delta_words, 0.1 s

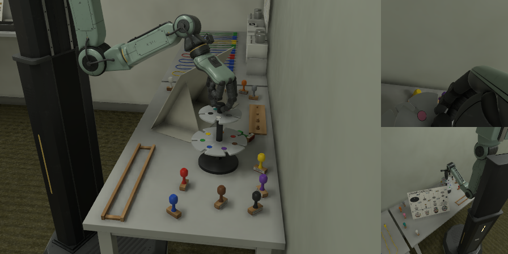R 93 502 1088, 0 100 1, 74 1 -67, 24, tips 19 35 148, 31 77 150, 8 78 150, -13 51 68. Base. Camera 728, 0 47 88, 100 0 0

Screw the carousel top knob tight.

R away 1 cw 18 tipleft 1 close 15t502509498i499494499m500495497r500500500 B500500500
